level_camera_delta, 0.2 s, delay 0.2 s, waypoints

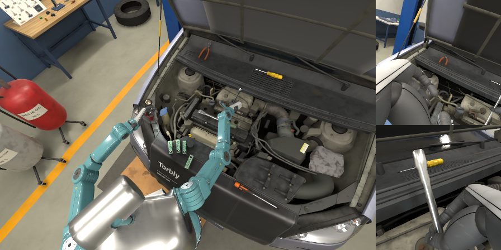R 262 1064 760, -3 59 81, 98 -12 13, 0, tips 16 38 123, 17 51 125, 6 44 67. L -221 839 522, 88 46 14, 12 7 -99, 18, tips 18 -24 107, 17 -70 108, 7 -43 74. Base. Camera 2006, -6 88 48, 100 7 0

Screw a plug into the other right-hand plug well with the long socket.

R492498424521499499501t499509498i502491497m500500498 L500500499500500500500t500500500i500500500m500499499 B500500501
